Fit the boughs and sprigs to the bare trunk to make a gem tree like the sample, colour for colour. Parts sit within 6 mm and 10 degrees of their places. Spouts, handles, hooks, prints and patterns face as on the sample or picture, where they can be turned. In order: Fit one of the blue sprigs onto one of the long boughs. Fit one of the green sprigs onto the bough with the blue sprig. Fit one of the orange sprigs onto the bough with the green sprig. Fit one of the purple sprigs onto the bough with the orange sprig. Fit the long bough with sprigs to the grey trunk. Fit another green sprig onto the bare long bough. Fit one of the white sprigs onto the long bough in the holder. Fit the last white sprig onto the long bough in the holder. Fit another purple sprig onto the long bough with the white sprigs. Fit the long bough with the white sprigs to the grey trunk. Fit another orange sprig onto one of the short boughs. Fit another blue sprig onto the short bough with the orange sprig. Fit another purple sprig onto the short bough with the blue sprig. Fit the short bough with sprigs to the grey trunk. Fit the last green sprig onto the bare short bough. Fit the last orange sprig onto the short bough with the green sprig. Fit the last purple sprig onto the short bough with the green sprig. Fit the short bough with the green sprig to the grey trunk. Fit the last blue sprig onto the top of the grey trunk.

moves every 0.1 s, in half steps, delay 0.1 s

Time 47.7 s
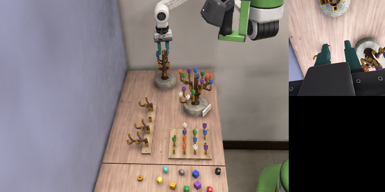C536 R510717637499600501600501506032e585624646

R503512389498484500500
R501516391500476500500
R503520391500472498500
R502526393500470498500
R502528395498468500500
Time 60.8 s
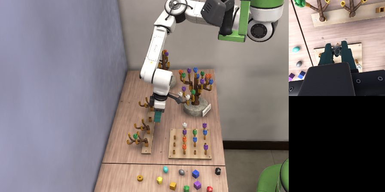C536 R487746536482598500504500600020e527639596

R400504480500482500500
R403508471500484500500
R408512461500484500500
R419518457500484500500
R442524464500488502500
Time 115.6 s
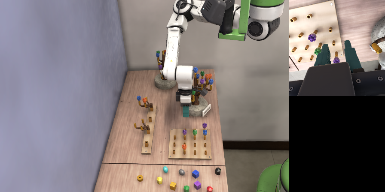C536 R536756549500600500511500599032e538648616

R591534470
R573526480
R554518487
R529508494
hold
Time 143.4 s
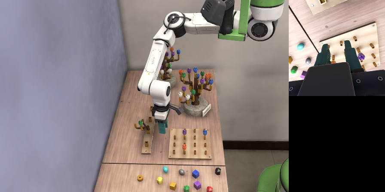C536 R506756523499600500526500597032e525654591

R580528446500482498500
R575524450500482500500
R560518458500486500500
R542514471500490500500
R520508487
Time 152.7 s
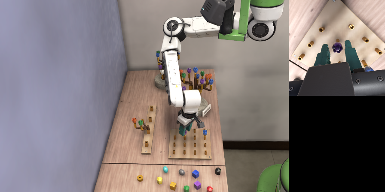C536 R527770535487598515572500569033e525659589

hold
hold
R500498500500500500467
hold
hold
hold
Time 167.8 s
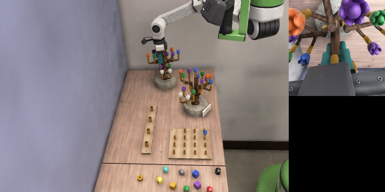C536 R504744663499600500507500400014e578651647

hold
hold
hold
R502494500
R502474500
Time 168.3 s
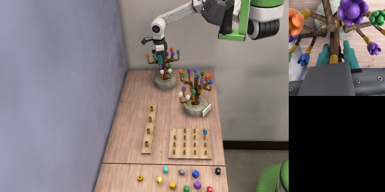C536 R504744663499600500506500400028e578651647

R500448500500496500505
R501422496500484498500
R503406490501470496500
R506400483501464496500
R512402473500462498500
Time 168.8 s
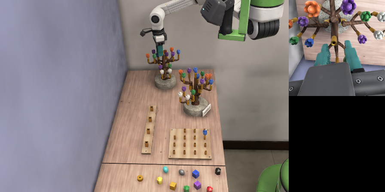C536 R505724661501600501524500403033e582638648

R516408458500462498500
R522416444501462496500
R526430429501462496500
R531444421501462496500e523438491
R532460413501462496500e519448491
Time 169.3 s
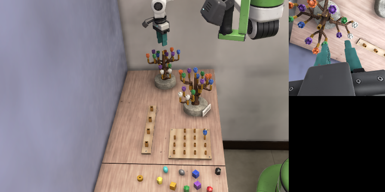C536 R511704645503600503556501417033e589621646

R533472408501462496500e513462492
R535484404501462496500e516494502
R535490404502462498500e512502504
R535498404502464498500
R533504402502464498500e492514503
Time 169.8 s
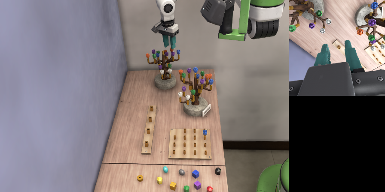C536 R521700620504600506581501442033e592616646

R533510402500462498500e485524504
R533516406500462498500
R533520406502462498500
R533524406502462498500
R533528408502462498500
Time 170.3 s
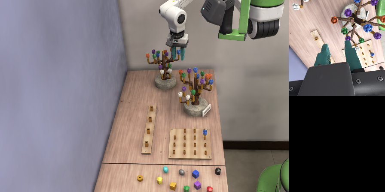C536 R530704595502600509596501473033e584619644

R533530408502462498500
R533534408502464498500
R532538410502464498500
R530542411504462501500
R530546413504462501500
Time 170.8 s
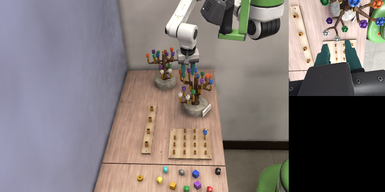C536 R538714571499599513600500508033e563624636

R528548415502462500500
R527552417502462500500
R527556421502462500500
R527562423502462500500
R524568427502462502500
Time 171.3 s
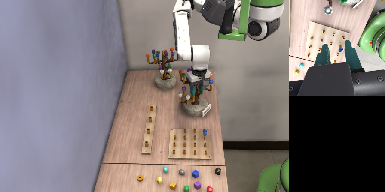C536 R546729550494599514591500542033e538637616

R523572433502462502500
R520578440502462502500
R517584448504464503500
R512588459502464502500
R508586473502466502500
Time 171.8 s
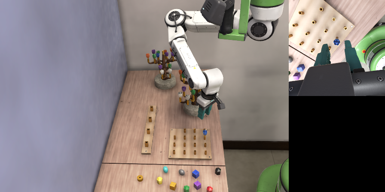C536 R550751535487598513571500570033e526656593

R504572486502472500500
R503552492500480500500
R501526496500490500500
hold
R500498500
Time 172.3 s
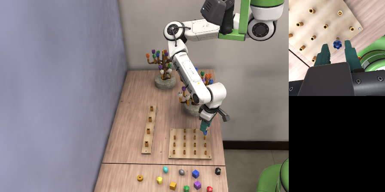C536 R551762532485598512560499580033e525663587

hold
hold
hold
R502524498
R502548498500500502500
R500548500
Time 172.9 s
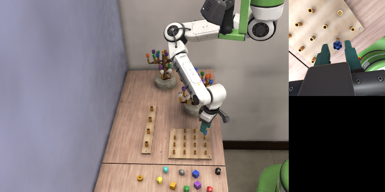C536 R551767532484598512560500580033e525666586

R498530502
R500514502
hold
hold
R500498500500500500467
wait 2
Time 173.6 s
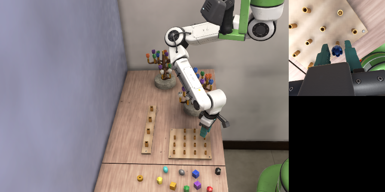C536 R551771533484598512560500580033e526669586

R500500500
hold
hold
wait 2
R500496500
R500472500
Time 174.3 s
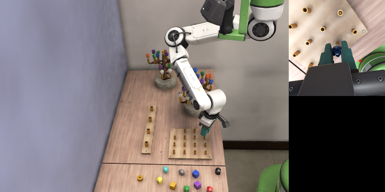C536 R551771533484598512560500580020e526669586

R498444500
R491420509500498500500
R479406519e501420536
R461408537500496500500
R449420552
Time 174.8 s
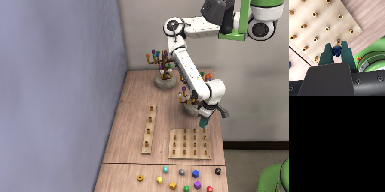C536 R548753535484598511559500581020e526651594

R439432564500496498500
R437442574
R437450580500496500500
R438454584
R442460589500496502500e574450579
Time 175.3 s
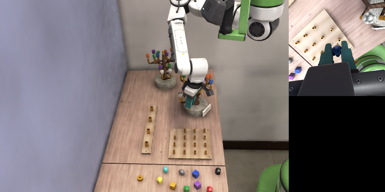C536 R532737554484598511556500583020e539627614

R445464591500496500500e580472581
R449466596500496500500e584490578
R451468596e585496572
R456470601500496500500e579492557
R460472602
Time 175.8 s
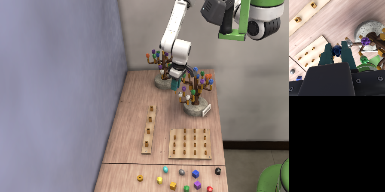C536 R518728579484598510554500584020e561622634

R464474604502496500500
R468476605502496502500
R473476607500496502500
R477476608500496500500
R481478610500496500500
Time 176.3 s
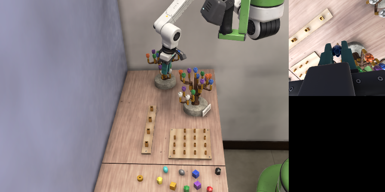C536 R509721607483598510551500586020e577620642

R487480609500496500500
R493480612502496500500
R495480610502496500500
R499482611500496500500
R505484612500496500500
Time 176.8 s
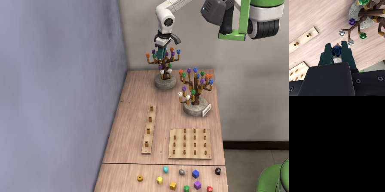C536 R506716636483598509548500588020e590623647

R512484609500496500500
R515484601502496502500
R515486581
R513492556500498500500
R508496527
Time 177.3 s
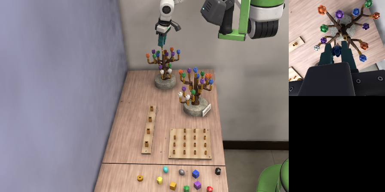C536 R509712661482598509545500589020e597628650

hold
R500498500502500500500
hold
R500502500
R500516500
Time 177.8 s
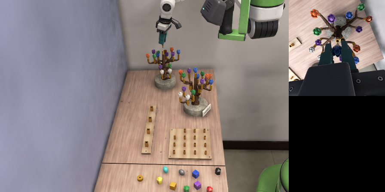C536 R509712664482598509544500590020e598628650

R498530500
R498530500
R500522500
R500520500
R500524498
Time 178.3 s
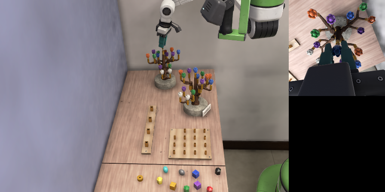C536 R509718664482598509544500590020e596632651

R500522498
R500516500
R500508500
hold
hold
R500504500
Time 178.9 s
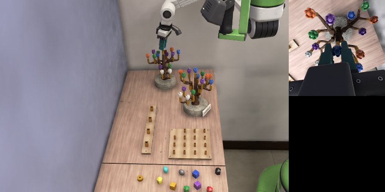C536 R509721664482598509544500590020e596634651

R500500500500500500513
hold
hold
hold
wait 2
R500494500
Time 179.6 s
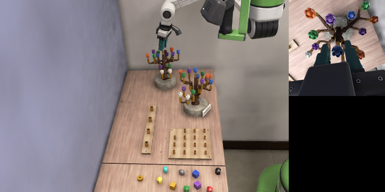C536 R509721664482598509544500590033e596634651

R502476500
R504452499500500500540
R517432490497500494540
R533426482492500485540e509448491
R552432473489500478540e517448490
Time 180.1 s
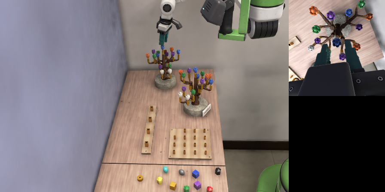C536 R512709662487599507544500590036e599626650

R565444466489500478540e533470496
R561462470492500483535e536488501
R545476478493500489500e526490500
R524488489497500494500
hold
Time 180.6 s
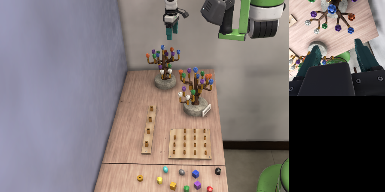C536 R525699656500600500544500590080e605620649

hold
hold
hold
hold
hold
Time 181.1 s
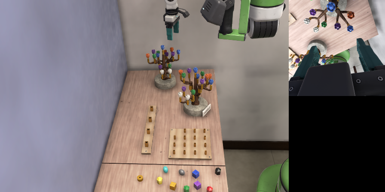C536 R525699656500600500544500590080e605620649

hold
hold
hold
hold
hold
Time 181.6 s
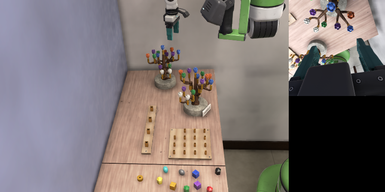C536 R525699656500600500544500590080e605620649

done
